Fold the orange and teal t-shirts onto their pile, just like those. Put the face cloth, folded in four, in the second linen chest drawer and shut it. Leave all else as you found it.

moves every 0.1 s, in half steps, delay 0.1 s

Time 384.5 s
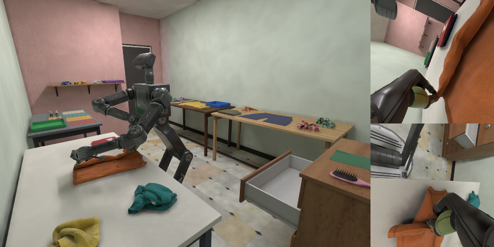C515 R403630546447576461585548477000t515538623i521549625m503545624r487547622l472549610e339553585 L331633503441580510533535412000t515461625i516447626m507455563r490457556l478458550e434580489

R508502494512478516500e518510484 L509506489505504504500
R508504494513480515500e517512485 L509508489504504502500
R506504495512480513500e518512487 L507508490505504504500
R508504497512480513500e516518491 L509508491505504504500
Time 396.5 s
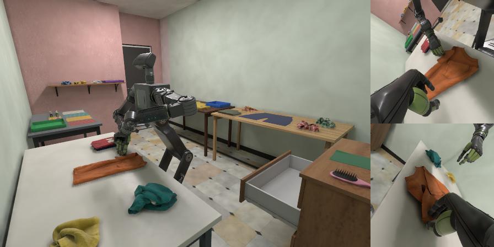C515 R387641557491597477535481408010t514534625i521559626m504558626r488559622l472562609e345590656 L412603488483598487560500420013t515473624i515433625m507457574r490460566l479461559e505539479

R500504503t501506500i500495500m500494500r500495500l500495500
Rt501505500i500494500m500494500r500495500l500495500
R500504503t501505500i500494500m500494500r500495500l501495500
Rt501506500i500494499m500495500r500495500l501495500
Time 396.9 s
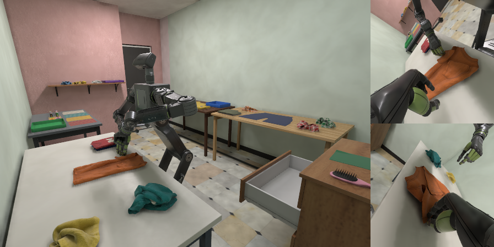C515 R387641557491597477535481408000t514540625i521553626m504551626r488553622l472555609e345590656 L412603488483598487560500420013t515473624i515433625m507457574r490460566l479461559e505539479

R500504503i500494498r500495500l500495500
Rt501505499i500497499m501497499r500496500l500496500
Rt503516493i499490496m501494496
Rt505530485i498483492m501490494
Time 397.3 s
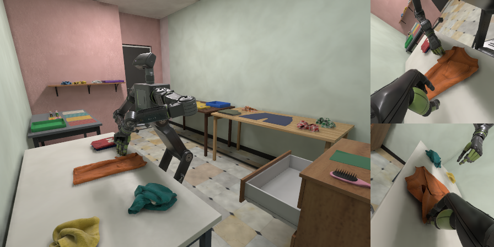C515 R387641557491597477535481408000t513542625i522550626m504548627r488548622l472550609e345590656 L412603488483598487560500420013t515473624i515433625m507457574r490460566l479461559e505539479

Rt507538477i497478489m501487492
R500504503m503488493
Rt508533480i498478489
R498504504
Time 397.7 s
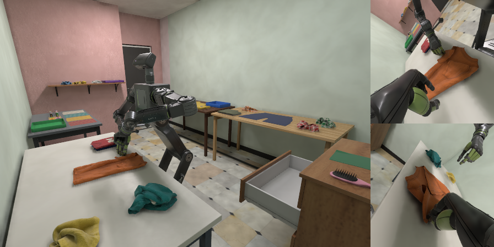C515 R387642557491597477534481408000t512548623i521548625m503548626r488547622l472549609e346590656 L412603488483598487560500420013t515473624i515433625m507457574r490460566l479461559e505539479

hold
R498504504
hold
R498506504
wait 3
R498504504
hold
hold
R500488503507498502500
R500470500512498506500
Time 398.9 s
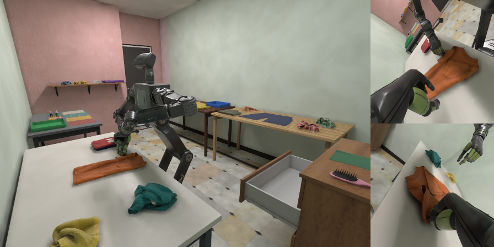C515 R387642557491597477535481408000t512548622i521547625m502548626r488547622l472549609e346590656 L412603488483598487560500420013t515473624i515433625m507457574r490460566l479461559e505539479

R504456495515498507500t507530483i498482491m503489494
R507454492515498507500t508531482i497481490m503488493
R509454491516498508500t508532480i497480489
R512458489520496510500
